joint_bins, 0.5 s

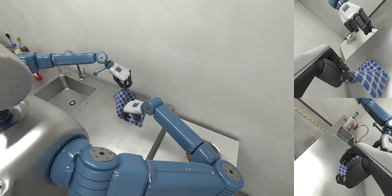R joints 49 55 -67 126 75 -53 -22, 529 -92 275, 8 7 -99, 11 99 8, 50, tips 21 31 176, 33 102 178, 9 102 178, -14 57 94, -30 55 85. L joints 71 44 -80 96 103 -48 -56, 743 83 315, 20 -15 -97, 3 99 -15, 0, tips 25 -47 175, 34 -65 176, 4 -63 175, -14 -61 80, -31 -60 72. Torso joints 636. Camera -10 -437 1149, 63 29 -72, 45 -89 3

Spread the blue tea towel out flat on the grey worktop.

148 118 132 146 123 103 141 93 128 128 128 128 128 128 128 128 128 128 128 128 128 128 128 160 126 123 154 91 118 179 0 128 128 128 128 128 128 128 128 128 128 128 128 128 128 128 128
